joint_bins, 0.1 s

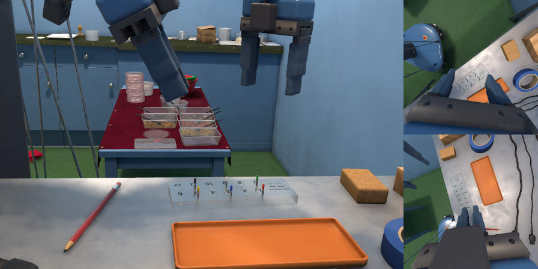R joints -1 9 104 18 -92 -26, 556 -136 177, 33 32 -89, 54 -84 -10, 13. L joints -17 32 72 0 -104 -82, 595 58 159, -1 0 -100, 99 -16 -1, 70. Torso joints 771. Camera 835 -508 276, -51 80 -32, 83 55 4

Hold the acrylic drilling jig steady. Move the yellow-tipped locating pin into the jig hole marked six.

126 126 127 133 138 119 36 127 140 108 129 136 101 190 128
